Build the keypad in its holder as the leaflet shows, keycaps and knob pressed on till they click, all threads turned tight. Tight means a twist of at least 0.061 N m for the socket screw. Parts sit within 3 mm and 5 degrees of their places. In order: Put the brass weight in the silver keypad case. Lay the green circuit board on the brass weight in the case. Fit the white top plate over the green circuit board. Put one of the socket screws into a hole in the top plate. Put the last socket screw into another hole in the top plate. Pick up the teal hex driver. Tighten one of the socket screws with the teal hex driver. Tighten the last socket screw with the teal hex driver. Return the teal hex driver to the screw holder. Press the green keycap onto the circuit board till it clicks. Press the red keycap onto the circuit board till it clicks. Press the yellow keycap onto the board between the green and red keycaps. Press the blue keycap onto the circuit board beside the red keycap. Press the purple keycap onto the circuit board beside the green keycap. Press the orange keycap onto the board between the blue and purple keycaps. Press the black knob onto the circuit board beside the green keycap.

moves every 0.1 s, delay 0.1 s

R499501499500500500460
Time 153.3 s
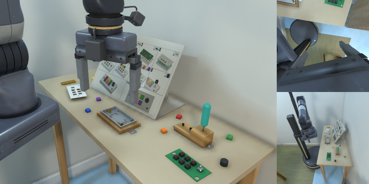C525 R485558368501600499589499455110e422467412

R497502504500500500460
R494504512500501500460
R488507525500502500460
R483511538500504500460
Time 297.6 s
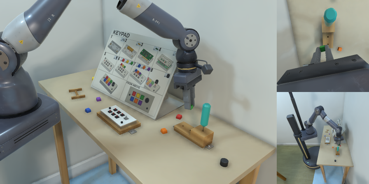C525 R544605441514598489438500422018e471496436

R442506508500509500500
R442505508500509501500
R443503508500508501500
R442500510500507500500
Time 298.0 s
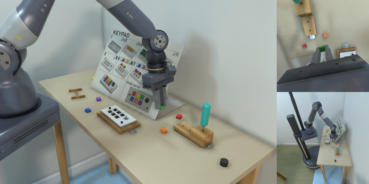C525 R519607445513598487428500431018e460486439

R444497511500506500500
R448498511500505501500
R454503511500504501500
R466513509
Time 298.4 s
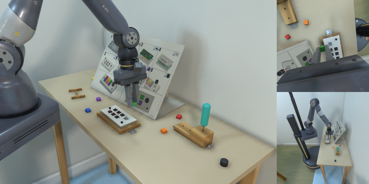C525 R496607450512598486422500437018e447478442

R478520505500502500500
R489520502
R496514500
R499507499
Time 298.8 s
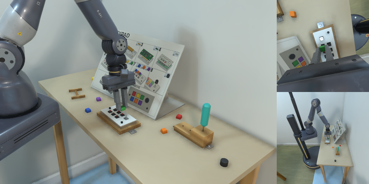C525 R487614453511598486421500439018e448479446

hold
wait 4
R501500499
hold
hold
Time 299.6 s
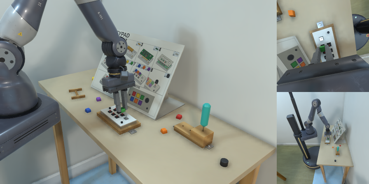C525 R488615452511598486421500439018e449480446

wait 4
R500503499501500500500
R499506499
R499507498
R499507499
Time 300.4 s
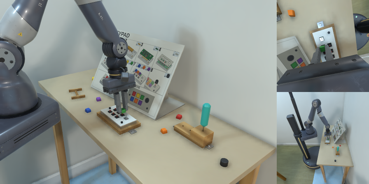C525 R488616452511598487421501439018e450481447

R500508499
R500508499
R500508499
R500509499
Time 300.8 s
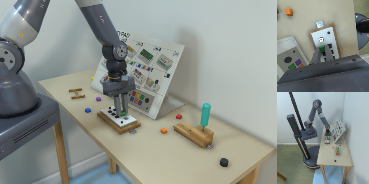C525 R488618452511598486421501439018e452482447

R499510499
hold
hold
R499505499
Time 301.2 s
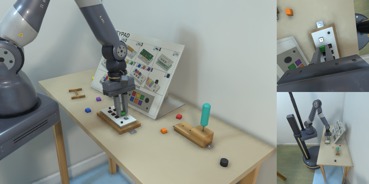C525 R488618452512598486421501439018e452482448

R499502499500500501510
R499501499500500501504
R500499499
R501493498
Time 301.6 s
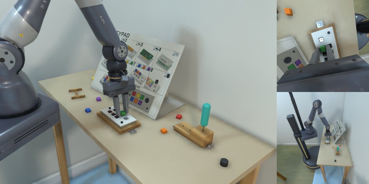C525 R488619452511598486421500439022e452483448

R505487498501497500500
R515481496501489502500
R526479494500480505512
R536487493500470507500
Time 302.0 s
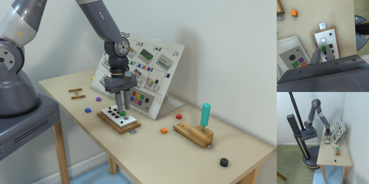C525 R491613452510599488426499433022e450480445

R540498492501461508500
R536503492501456508500
R530503494502454507500
R524502495503454507500
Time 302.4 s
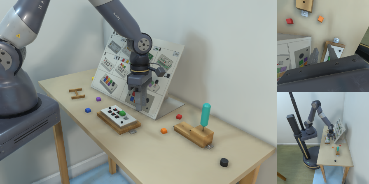C525 R507610449505600492471494405034e456483440

R521501496504454507500
R519500496504454506500
R518500496505454505500
R517499498506455504500
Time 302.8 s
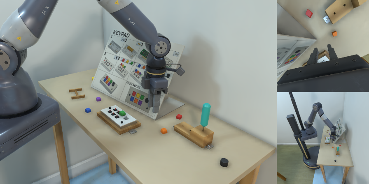C525 R517610447497600498539499408034e463489437

R516499498507455503500
R516499499508454503500
R516498500509454502500
R516498501509454501500
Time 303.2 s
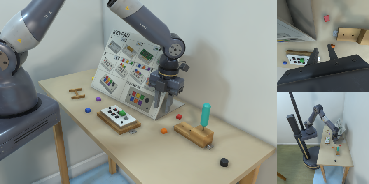C525 R524610446491600504588510453034e468494435

R516497503509455501500
R517497507511455500500
R518497511512455500500
R519500517512456499500
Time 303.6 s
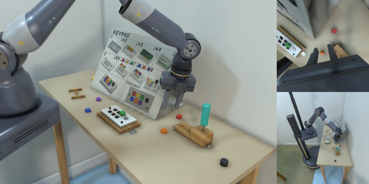C525 R532608448485598510597513521034e474500434

R519504522512458498500
R515513521510466498500
R511521516508475498500
R506521509505486499500
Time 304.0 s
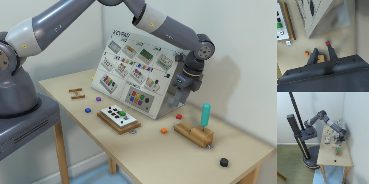C525 R540610457479597514567504574034e481510437

R502515504502494499500
R500508501
R499503499
hold
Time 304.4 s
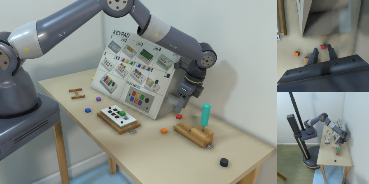C525 R542617460478596515556500583034e484517439

hold
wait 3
R498500500
hold
hold
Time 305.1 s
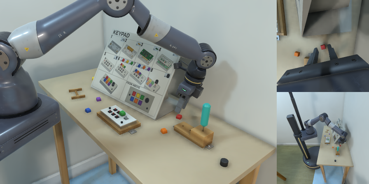C525 R542617460478596515556500583034e483517439

R499500499
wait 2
R499505499
R499510498
R499515498
R499517499
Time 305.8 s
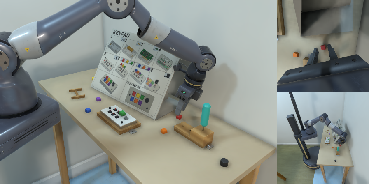C525 R542620459478596515556500583034e484518439

R498514499
R499508499
hold
R499501500
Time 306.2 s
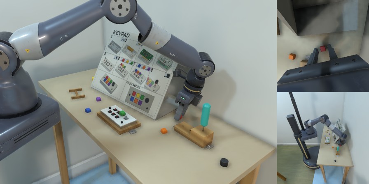C525 R542625459478596516556500583034e485521439

R499500500500500500492
hold
hold
hold
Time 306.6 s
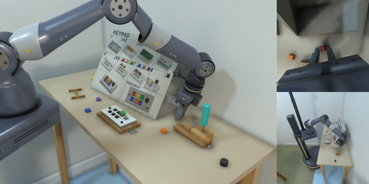C525 R542625459477596515556500583026e486521439

R498500499500500500483
hold
hold
hold
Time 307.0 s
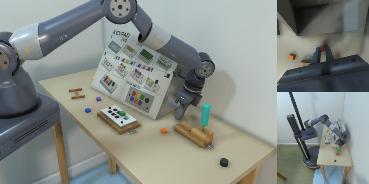C525 R542625459477596515556500583018e486521439

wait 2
R499493499
R497484497
R492472490500502500500
R485465482500504500500
R474467474500506500500
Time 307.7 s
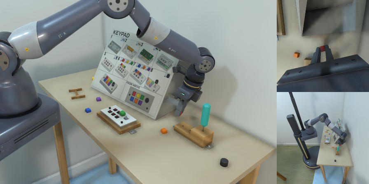C525 R540619457478596516557500582018e483516438

R464475472500508500500
R454486478500509500500
R448495489500509500500
R445501501500510500500
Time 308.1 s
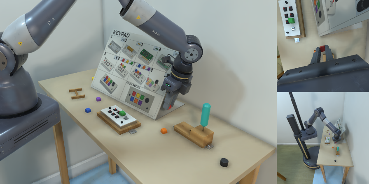C525 R526608447480596518566499575018e472497431

R444505511500509501500
R444504518500508501500
R446501521500507500500
R449498522500505500500
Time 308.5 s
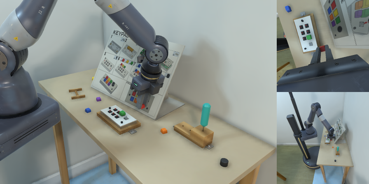C525 R502609451483596521576499565018e461486432

R454498521500503501500
R465506517
R478515511
R489517505
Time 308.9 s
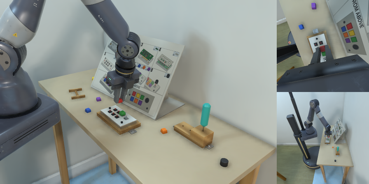C525 R483609460484596521579500561018e452480437

R496513501
hold
R499502499
hold
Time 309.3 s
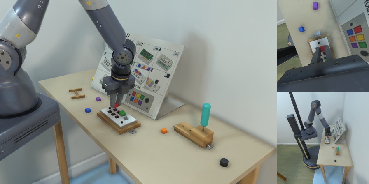C525 R480615462483596522579500561018e455482439

hold
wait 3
R500503500
R499505500501500501500
R499507500
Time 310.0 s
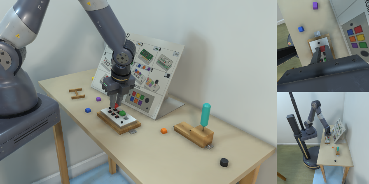C525 R480616462483596522579500561018e455482439

R499508499
R499508499
R500507499
R499508499
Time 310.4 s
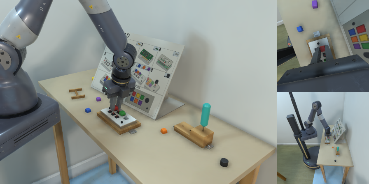C525 R480618462482596523579500561018e458484440

R499510499
R499510499
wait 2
R499505499
R499502499499500500510
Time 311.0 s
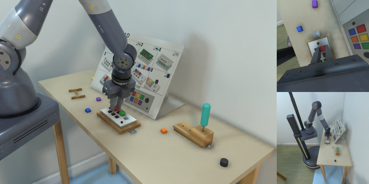C525 R480618462482596523579500561018e458485440

R499501499500500500504
R499500499
R498494500
R497487502499501499500
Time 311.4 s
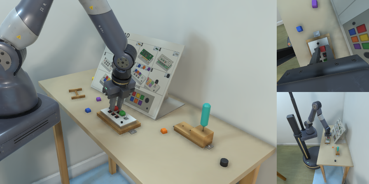C525 R480618462482596523579500561022e458485440

R492482510497504499500
R486481520496507499512
R479489531495510499500
R473500539493512499500
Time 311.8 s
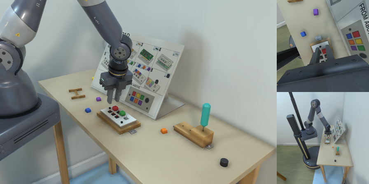C525 R477611467485597520583501556025e450479442

R471505543493512498500
R470505545494511498500
R470503545496510498500
R470500545496509498500
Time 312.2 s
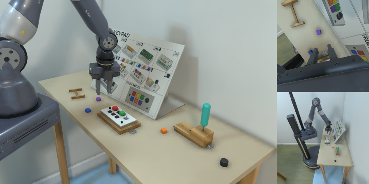C525 R465612485490599512591504541034e441478455

R470497545497508499500
R471494546497508499500
R472492546497507499500
R472490546498506499500
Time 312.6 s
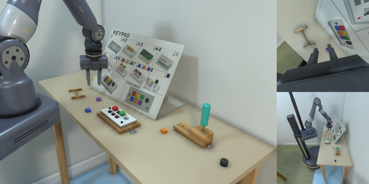C525 R452611506494600508596503529034e431479466

R474490546498505499500
R476491548498506499500
R483493549498506498500
R492496548498506498500
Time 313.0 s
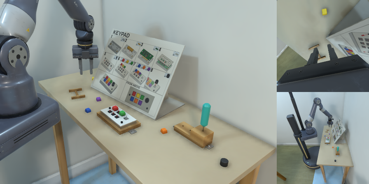C525 R440606527497600504598502521034e422481475

R504503545499506499500
R514512539499506499500
R517521526499504499500
R514527515499502499500
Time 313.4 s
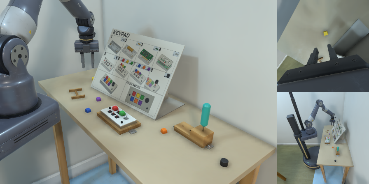C525 R441607547499600501599501512034e421490487

R509523507
R504515502
R501507499
hold
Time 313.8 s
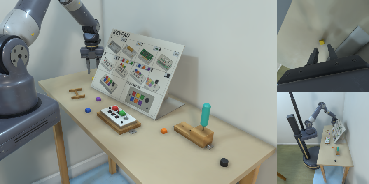C525 R445617551500600500599500510034e425499494

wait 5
R500500498
hold
hold
hold
R500505502500501500500
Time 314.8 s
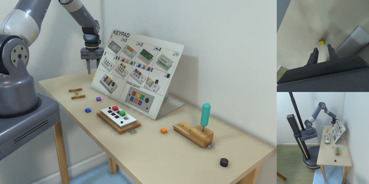C525 R445617551500600500599500510034e425499494

R499510504
R498516504500501500500
R498517504
R499514502501501500500
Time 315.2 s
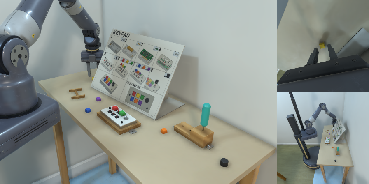C525 R445622553500600500600500509034e425502496

R500509500
R500504498500500500500
hold
hold
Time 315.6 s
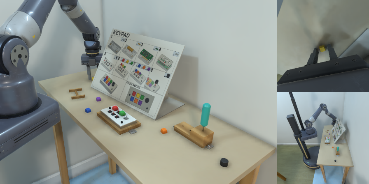C525 R445625553500600500600500508034e426505498

R500500499500500500492
hold
hold
hold
R500500499500500500483
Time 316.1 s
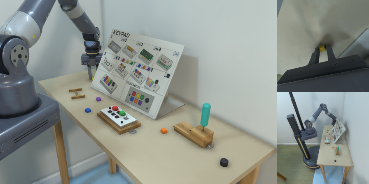C525 R445625553500600500600500508026e426505498

hold
hold
hold
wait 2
R499493499
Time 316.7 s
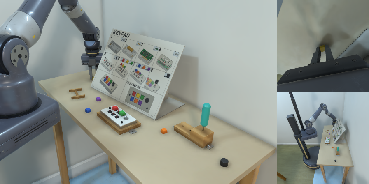C525 R445625553500600500600500508018e426505498

R499483499
R497469497501498500500
R495459494500496500500
R490460485500491500500
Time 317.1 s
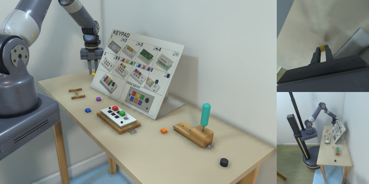C525 R444616553500600501599500510018e424500495

R488469475500486500500
R492482461499485500500
R500493451499486500500
R510498446500490500500
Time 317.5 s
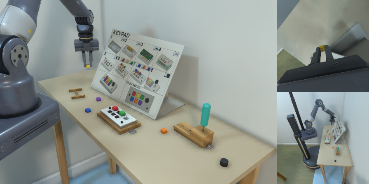C525 R441604540501600500596499529018e420487484

R517497445500495500500
R522496446500497500500
R524496447499498500500
R525496447499498500500
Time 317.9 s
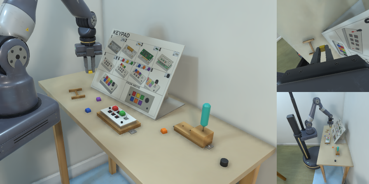C525 R448603517500600501593499537018e423479471

R526496447500498500500
R527497447500497500500
R528498449499496500500
R529500450499494499500
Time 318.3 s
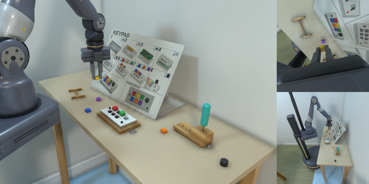C525 R460602494500600501591500541018e427474458

R530501449500493499500
R531502450500492500500
R532505452499491500500
R531511456499491499500
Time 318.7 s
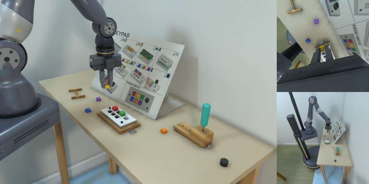C525 R473602473500600501586500551018e433472448

R527516461499491499500
R520523472499493499500
R513528482500496500500
R506523491
